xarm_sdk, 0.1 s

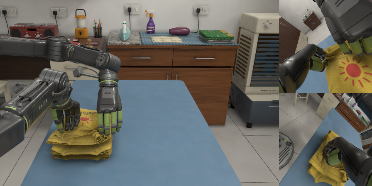R 394 31 66, -1 -3 -100, 2 100 -3, 2, tips 16 44 120, 21 59 123, 4 63 124, -13 63 121, -28 65 109. L 529 31 64, 0 -6 -100, -4 100 -6, 0, tips 17 -46 119, 21 -60 123, 5 -62 123, -12 -63 122, -28 -66 109. Base. Camera 596 -773 517, 5 93 -37, 100 -5 2
right.set_servo_cartesian([394.0, 31.3, 65.9, -178.5, -0.6, 178.7])
right.set_gripper_position(20)
right.move_thumb(16.3, 44.0, 119.7)
right.move_index(20.7, 59.4, 123.4)
right.move_middle(4.0, 63.1, 123.7)
right.move_ring(-12.6, 62.6, 121.4)
right.move_little(-27.5, 64.7, 109.2)
left.set_servo_cartesian([528.6, 31.2, 64.3, -176.6, -0.1, -177.9])
left.set_gripper_position(0)
left.move_thumb(16.6, -46.3, 119.1)
left.move_index(21.0, -60.3, 123.1)
left.move_middle(4.6, -62.2, 122.8)
left.move_ring(-12.4, -63.3, 121.5)
left.move_little(-28.0, -65.6, 109.3)
base.move(0.0, 0.0, 0.0)

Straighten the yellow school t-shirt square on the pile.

right.set_servo_cartesian([393.5, 33.5, 66.0, -178.5, -0.6, 178.7])
right.set_gripper_position(0)
right.move_thumb(18.5, 60.0, 111.9)
right.move_index(20.7, 50.3, 120.0)
right.move_middle(4.0, 57.9, 122.0)
right.move_ring(-12.6, 60.6, 121.4)
right.move_little(-27.6, 63.3, 109.2)
left.set_servo_cartesian([528.1, 33.1, 64.2, -176.6, -0.1, -177.9])
left.move_thumb(18.6, -60.2, 112.0)
left.move_index(19.9, -49.1, 119.9)
left.move_middle(4.3, -58.3, 122.2)
left.move_ring(-12.4, -60.5, 121.5)
left.move_little(-27.5, -63.3, 109.3)
base.move(0.1, 0.2, 0.0)
